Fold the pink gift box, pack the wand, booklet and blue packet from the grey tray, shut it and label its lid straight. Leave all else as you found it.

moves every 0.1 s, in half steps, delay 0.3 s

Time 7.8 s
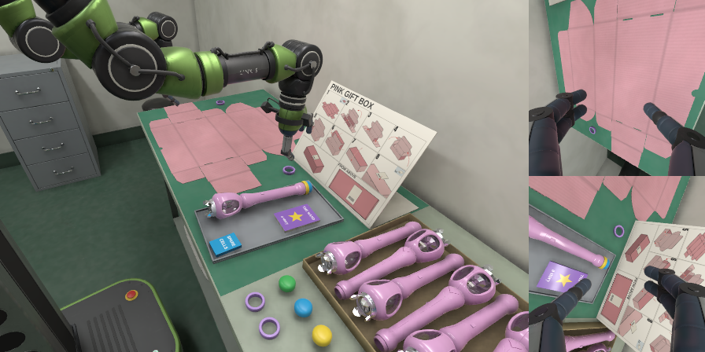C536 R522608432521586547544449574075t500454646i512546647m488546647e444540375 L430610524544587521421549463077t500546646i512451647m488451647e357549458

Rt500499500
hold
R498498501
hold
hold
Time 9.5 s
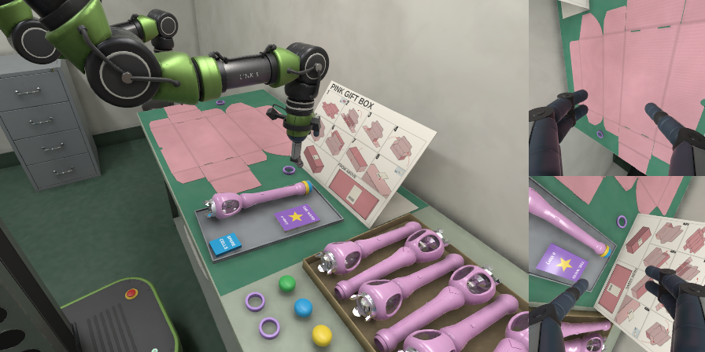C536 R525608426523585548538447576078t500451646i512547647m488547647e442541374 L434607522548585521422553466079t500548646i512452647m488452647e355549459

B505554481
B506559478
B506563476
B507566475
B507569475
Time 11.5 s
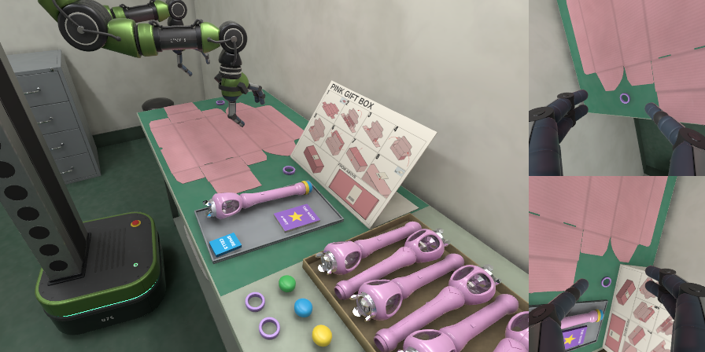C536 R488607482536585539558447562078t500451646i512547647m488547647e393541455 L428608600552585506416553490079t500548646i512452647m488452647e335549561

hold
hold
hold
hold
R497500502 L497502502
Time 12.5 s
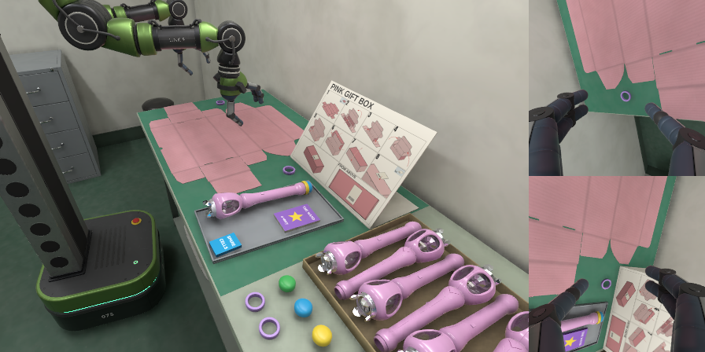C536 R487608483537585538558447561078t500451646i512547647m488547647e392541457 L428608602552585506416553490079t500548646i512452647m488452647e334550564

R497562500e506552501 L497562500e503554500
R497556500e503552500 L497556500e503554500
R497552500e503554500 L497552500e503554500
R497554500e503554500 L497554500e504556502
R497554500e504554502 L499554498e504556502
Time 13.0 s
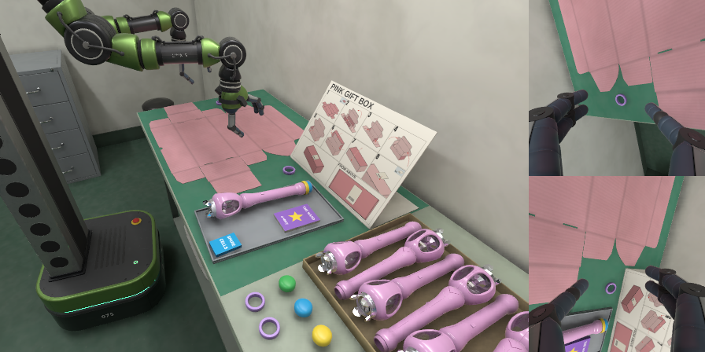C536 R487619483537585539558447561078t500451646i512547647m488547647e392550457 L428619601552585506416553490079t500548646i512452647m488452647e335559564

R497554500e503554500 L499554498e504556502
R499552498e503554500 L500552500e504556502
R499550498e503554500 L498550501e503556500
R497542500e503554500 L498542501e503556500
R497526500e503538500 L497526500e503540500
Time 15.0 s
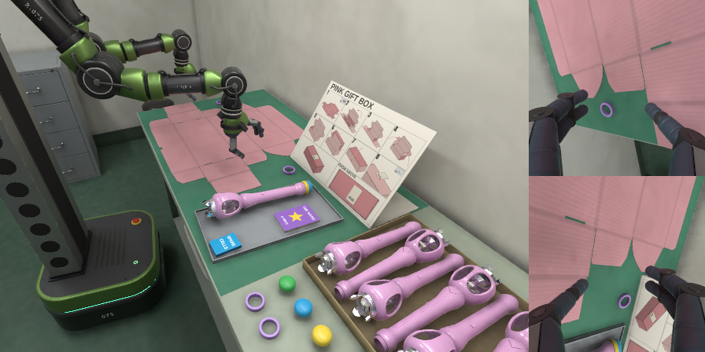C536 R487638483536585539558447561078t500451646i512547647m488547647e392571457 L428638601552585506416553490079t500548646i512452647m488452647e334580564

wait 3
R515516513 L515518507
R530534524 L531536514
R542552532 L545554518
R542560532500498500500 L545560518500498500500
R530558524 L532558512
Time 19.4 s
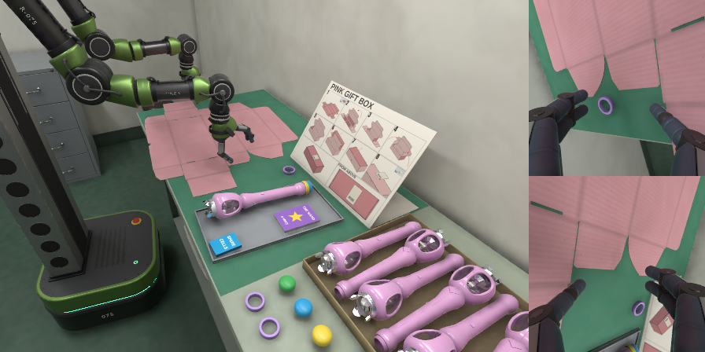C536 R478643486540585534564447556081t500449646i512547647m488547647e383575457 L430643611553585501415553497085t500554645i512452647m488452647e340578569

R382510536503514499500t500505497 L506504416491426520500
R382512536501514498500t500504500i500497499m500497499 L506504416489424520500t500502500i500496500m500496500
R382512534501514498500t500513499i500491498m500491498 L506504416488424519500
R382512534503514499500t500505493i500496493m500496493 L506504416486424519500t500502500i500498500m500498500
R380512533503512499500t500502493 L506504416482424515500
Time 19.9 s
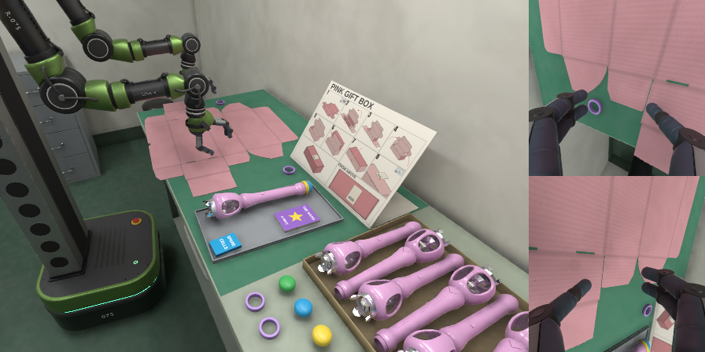C536 R457642492544584532568446549067t500457643i512541643m488541643e365580455 L431641597537591519419542458082t500550646i512451647m488451647e342578565

R380512535503512499500t500498493i500500493m500500493 L505504418481424513500t500502500i500498500m500498500
R382512536503512499500t500501496i500501500m500501500 L505506418479424512500
R382510536503514499500t500506498i500496499m500496499 L505504418478424510500i500498500m500498500
R382510536503514499500t500502496i500497496m500497496 L505504418477424507500t500501500
R382512536503514499500t500503499i500497499m500497499 L503504419477424505500t500502500
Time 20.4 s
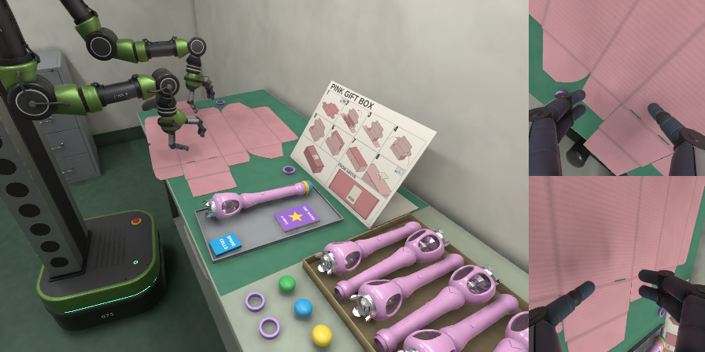C536 R434644499548583528572445543056t500462637i512535636m488535636e347582449 L432643580514596523449527419087t500553646i512449647m488449647e348576562

R382512534503512499500t500509496i500493498m500493498 L503506419476424503500i500499500m500499500
R382512534503512499500t500503496i500497497m500497497 L503506419477424499500i500498500m500498500
R382512534503512499500i500498496m500498496 L503504419476424497500
R387510533503512499500t500499498 L502504423478428495500m500499500
R417508524i500499499m500499499 L501502444485448495500
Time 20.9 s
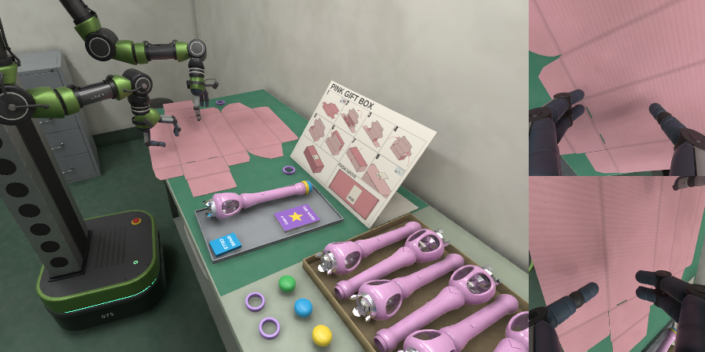C536 R411647507552582523575443535042t500471632i512530634m488530634e337581438 L432644563500599512497512401090t500555646i512447647m488447647e349576560

Rt500501500i500499500m500499500 L500502468490470497500
R484502505
R495500503499500502500
hold
hold
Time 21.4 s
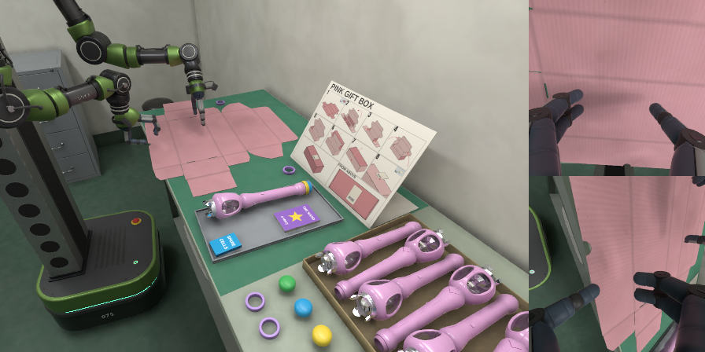C536 R393648512554582521576442529040t500471630i512528631m488528631e338580430 L433645551500600500535501406092t500555646i512446647m488446647e342578558

hold
R508520469 L502532501
R516542442 L506562500501500498500
R517566440 L506576500
R510574461 L505566497
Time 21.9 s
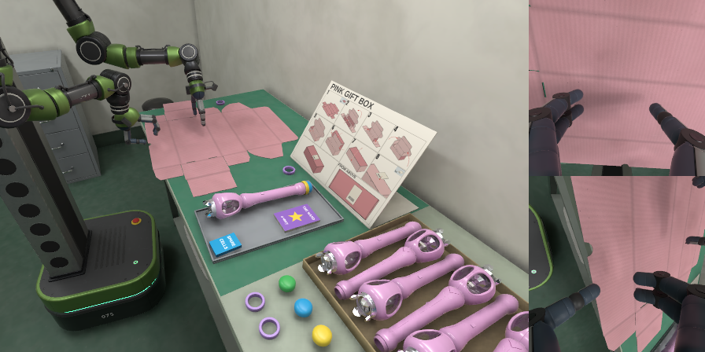C536 R393649512553582520577443530040t500471630i512528631m488528631e338580430 L433645551500600500536500407092t500555646i512446647m488446647e342578558

R503556484 L503542499
R497532495
hold
hold
Li500501500
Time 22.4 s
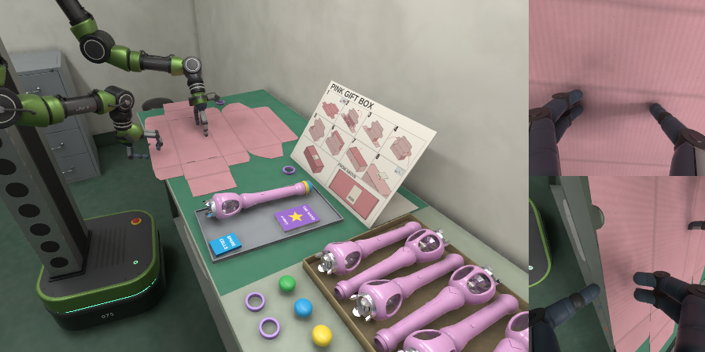C536 R396660504553582521577443530040t500471630i512528631m488528631e334579428 L435656551500600500536500407092t500555646i512445647m488445646e345577558

Lt500501500
hold
hold
R502500501
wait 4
R511498506 L497514501m500501501
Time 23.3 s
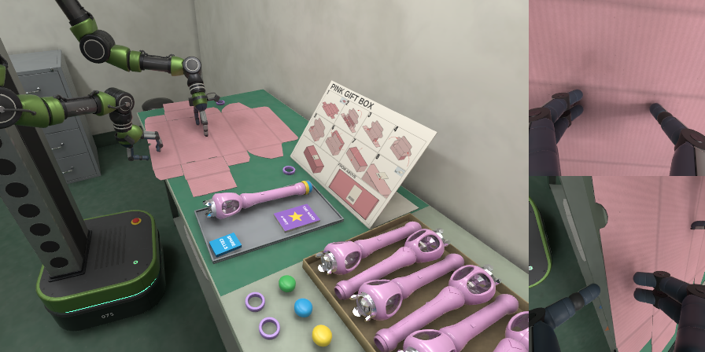C536 R396661504553582521577443530040t500471630i512528631m488528631e335579429 L435657551500600501536500407092t500555646i512446646m488446646e346577558

R520498509 L497520501
R522496509
R515492507
R510478503 Li500502501
R510464503 Lt500501499
R517452505 Lt500502499
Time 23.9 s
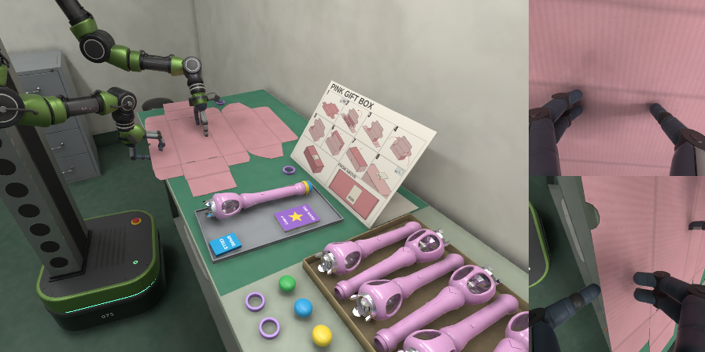C536 R398661505554582521576443529040t500471630i512528631m488528631e335579431 L435657551500600501536500407092t500555646i512445646m488445646e346577558

R529446507
R543440510t500502499
R558434510 Lt500501501
R569432514t500504499 Lm500502501
R577434514
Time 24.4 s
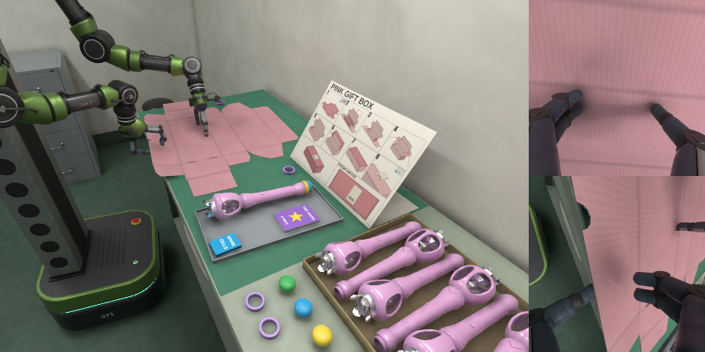C536 R400654505553582521576443529042t500469630i512528631m488528631e335580431 L435657551500600501536501407093t500555645i512445647m488445646e346577558

R585444517t500504499
R591458518t500504498
R598476523t500504498
R599494525499500502500 Lt500499501i500503501
R595514530495500509500t500503499
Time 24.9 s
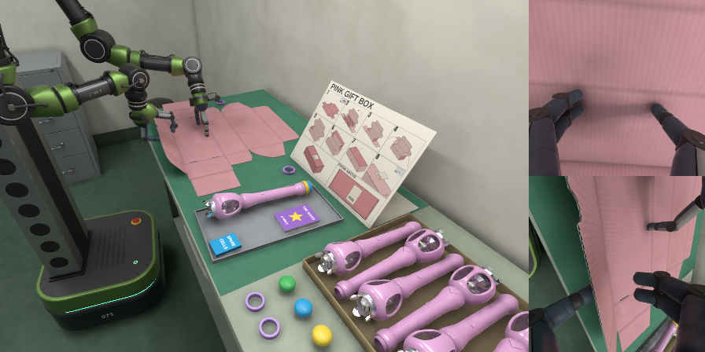C536 R413642507553582521577443530041t500470630i512528631m488528631e338581439 L435657551501600501537501407094t500557645i512445647m488446646e346577558

R587530530493500515500t500503500
R573540528492500518500 Lt500498500
R556544522493500517500 Li500503500
R539538515496500513500
R524528510498500508500t500501500
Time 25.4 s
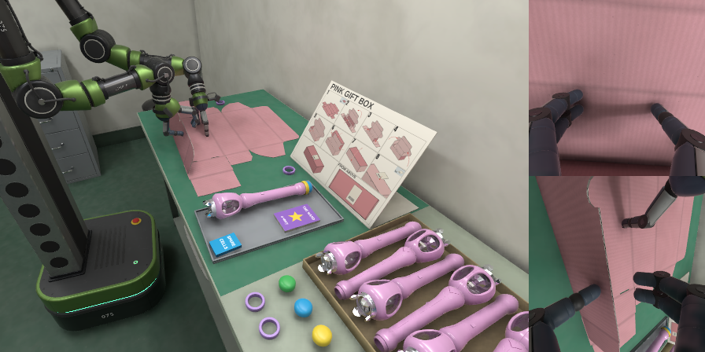C536 R431641512550584520579446530039t500472629i512528631m488528631e351582452 L435657551501600501537501407094t500557646i512445647m488446646e346577558

R515516507499500504500t500500501 Lt500498501m500502502
Lt500497501
Rt500499502
Rt500499503
Rt500498503
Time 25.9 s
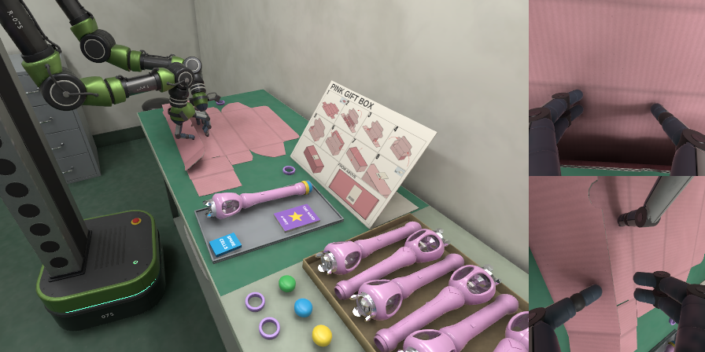C536 R438647515542589516583455532037t500473628i512528631m488528631e362581460 L435657551501600501536501407093t500556645i512446646m488446646e347577558

L491522501
Rt500498503 Li500500501
hold
Rt500497504 Li500499500
Li500499500
Lm500503501
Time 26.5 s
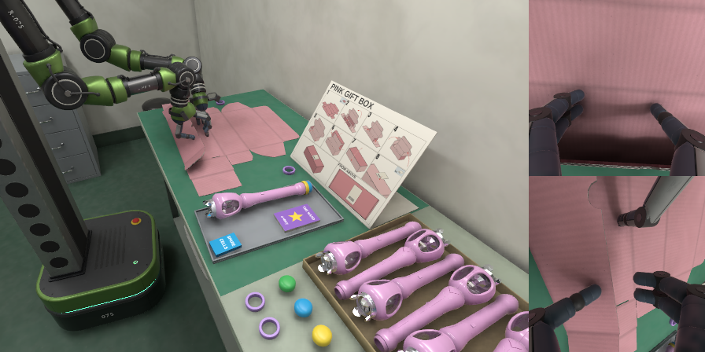C536 R439647515541590516584456533038t500472628i512528631m488528631e363580460 L435657551501600501536501407092t500556646i512448647m488445647e347577558

Lt500497500i500498500
Rt500497503
hold
Rt500496503 Li500497500
hold
Lt500497501m500504501
Li500497500
hold
Li500496500
Rt500496504
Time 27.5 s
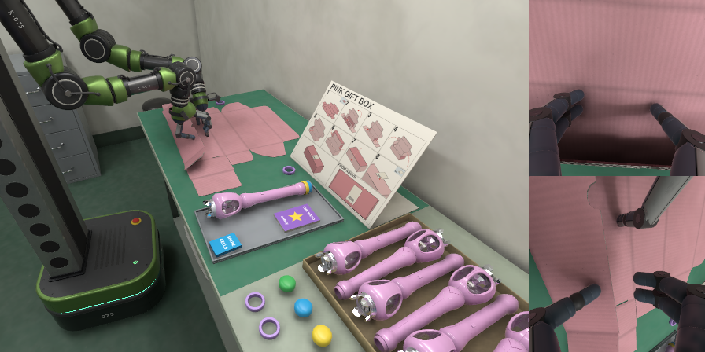C536 R439647515541590516584456533039t500472629i512528631m488528631e363580460 L435657551501600501536501407092t500555645i512447647m488445647e347577558

hold
Li500495500m500505501
hold
Rt500495503
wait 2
Li500494499
Lm500506500
Rt500496502 Li500494499
Li500501500m500506501
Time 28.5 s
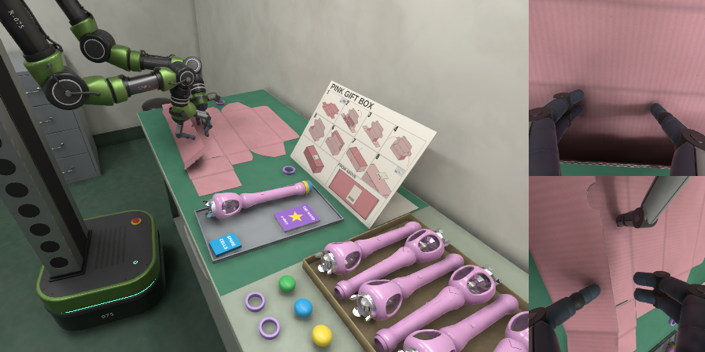C536 R439647515541590516584456533040t500471630i512528631m488528631e363580461 L435657551501600501536501407092t500555645i512447647m488445647e347577558

Li500503501
Lt500496501i500504501
Lm500506502
Li500505501
Li500506501m500506502
Lt500495501
Li500506501
Li500506501
Li500507501
Lt500494501m500506503
hold
Li500507500
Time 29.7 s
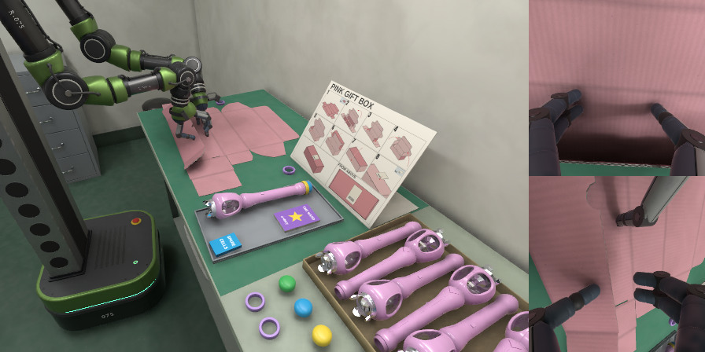C536 R439647515541590516583456533040t500471630i512528631m488528631e363580461 L435657551501600501536501407094t500556646i512444646m488446646e347577558

Li500505500m500506502
L491522501i500503500
Lt500495500i500498500m500506501
Li500496500
Li500495500
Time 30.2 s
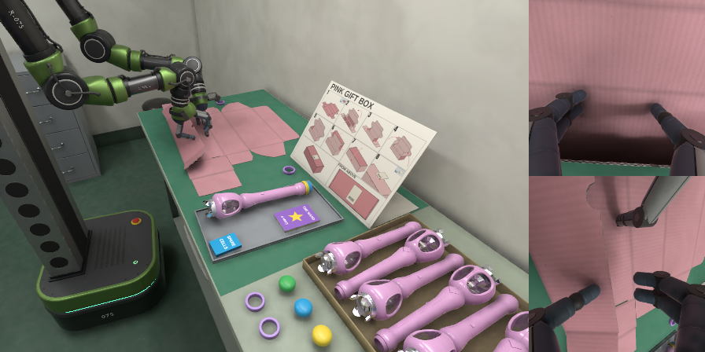C536 R439647515541590516583456533040t500471630i512528631m488528631e363580461 L435656551501600501536501407090t500555646i512450647m488445647e347577558

R502510501 Li500495500m500507501
Li500494500
Li500493500
hold
Lt500496501i500492500
Li500491500
Li500492499m500508501
L491522501497500501500i500494499
Li500498499
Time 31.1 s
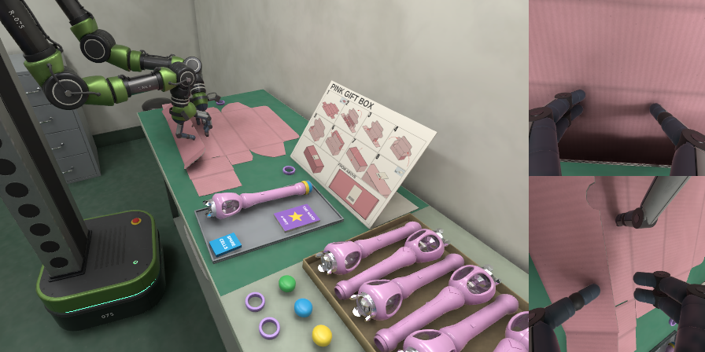C536 R439647515541590516584456532040t500471630i512528631m488528631e363580461 L435657551501600501536501407091t500555645i512449647m488445647e347577558

Rt500497502 Li500503500
Li500505500
Li500504501
hold
hold
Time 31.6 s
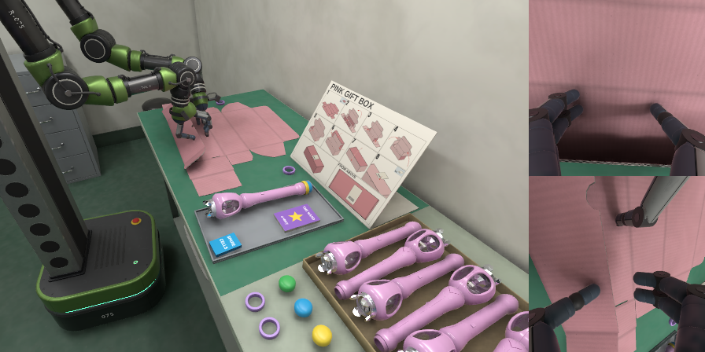C536 R439647515541590516583456532040t500471630i512528631m488528631e363580461 L435657551501600501536501407094t500555645i512442646m488445646e347577558

Li500501500
hold
Li500502500m500508502
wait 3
Lt500496501
hold
hold
R489486494503498490500
R475464486507496483500 Li500500501
R451452476509494478500t500498502 Lm500509502
R431452467510496476500
R410460452
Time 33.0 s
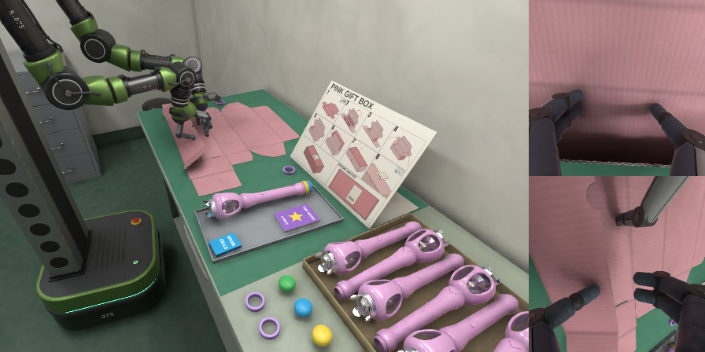C536 R439647515542589517583455532040t500471630i512528631m488528631e362580460 L435657551500600501536501407092t500555646i512446646m488445646e347577558

R402470437t500500499i500499500m500499500
R409476416501504498500t500501498 L491522501i500500499
R425482400499510502500t500502498i500497500m500497500 Lm500509501
R450492386499520508500t500504499
R474504378498530514500t500503499
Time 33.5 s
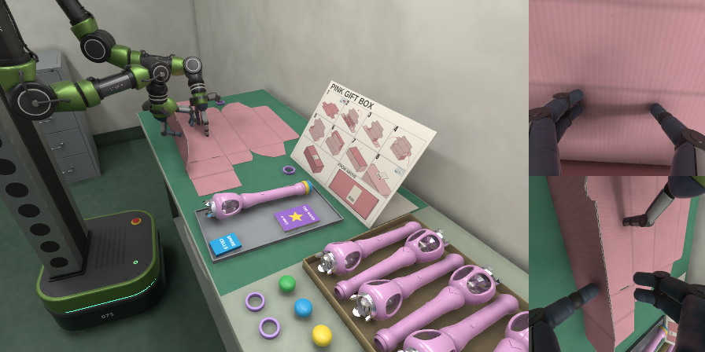C536 R426638508552582522576443532042t500469631i512528631m488528631e345582447 L435657551500600501536501407092t500555646i512446647m488445647e347577558

R493518376498540518500t500510496i500494498m500494498
R505534380498542520500t500505500i500497500m500497500 Li500500501
R509560400498538518500t500503499i500497499m500497499
R510586423500528515500t500506498i500494499m500494499
R506600454499518508500t500501500i500499500m500499500
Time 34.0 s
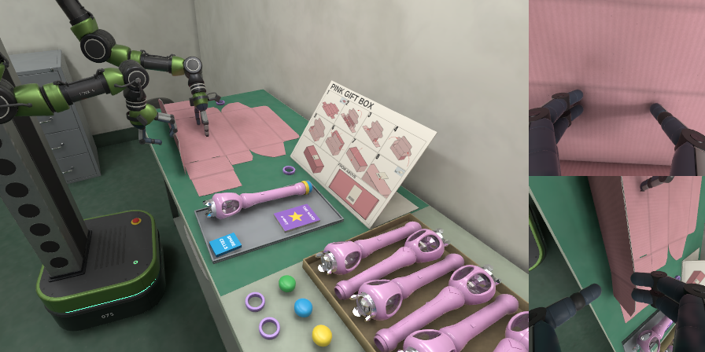C536 R416637486550585515583448521033t500474629i512524630m488524630e329580438 L435657551500600501536501407092t500555646i512446646m488446646e347577558

R505594477t500504499i500497499m500497499
R502566492t500497502i500503501m500503501
R501536498t500497502
hold
Ri500501501m500501501 Lm500509502
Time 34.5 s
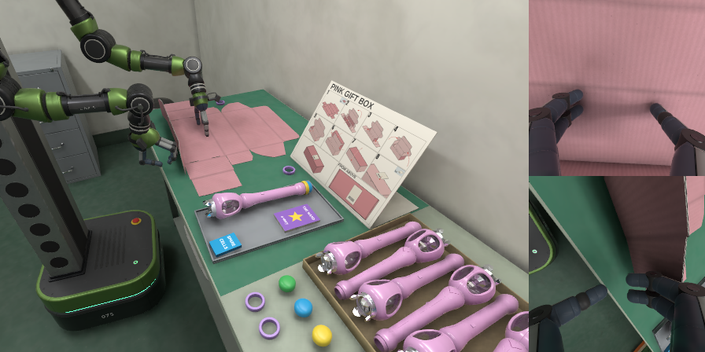C536 R418652471544590506590456504022t500480627i512519629m488519629e328580443 L435657551501600501536501407092t500555646i512446647m488446646e347577558

hold
hold
hold
R519500493502498501500
R540500487504498501500t500499500i500501500m500501500
R556500489510496501500
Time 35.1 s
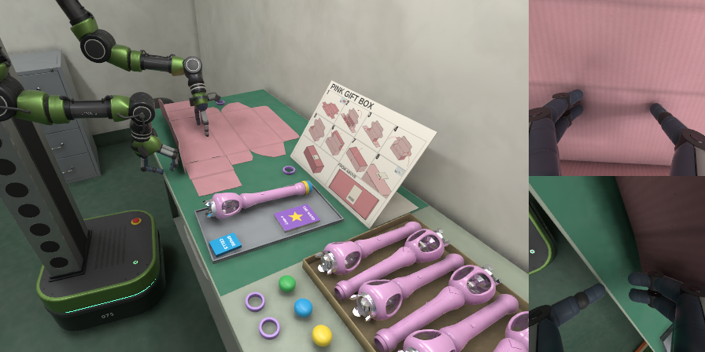C536 R418657470544590506590456504027t500477629i512522631m488522631e329580443 L435657551500600501536501407092t500555646i512446647m488446647e347577558

R561500499513496504500t500497500i500503500m500503500
R558500516517496505500i500503500
R553498532520494509500t500496500i500505500m500504500
R546496546522486511500i500506500m500504500
R540494553520478511500t500496500i500507500m500504500
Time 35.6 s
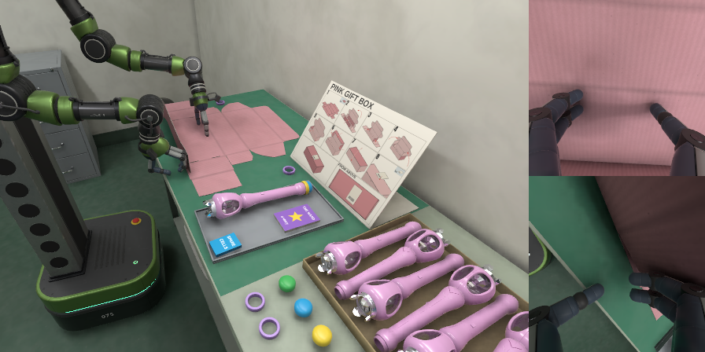C536 R426657469542590511590457503031t500475629i512523631m488523631e334581446 L435657551500600501536501407092t500555646i512446647m488446647e347577558

R534494559512470508500t500496500i500508500m500504500
R527492561505468504500t500496500i500507500m500504500
R513488557492468499500t500495501i500508501m500505501
R500484552480470496500t500498500i500505500m500502500
R489482547469474492500i500503500
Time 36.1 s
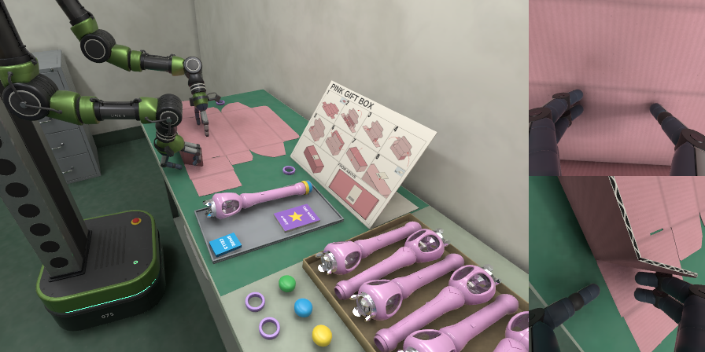C536 R433656477535590526592462508042t500470629i512530631m488528631e347582449 L435657551500600501536501407092t500555646i512446647m488446647e347577558

R484482543463480490500t500503500i500496500m500497500
R481484540471488491500t500504499i500493499m500498499
R480488538t500511496i500488498m500493498 Lm500510501
R480492531t500518491i500485495m500488495
R481496526t500520489i500485494m500487494 Li500500499
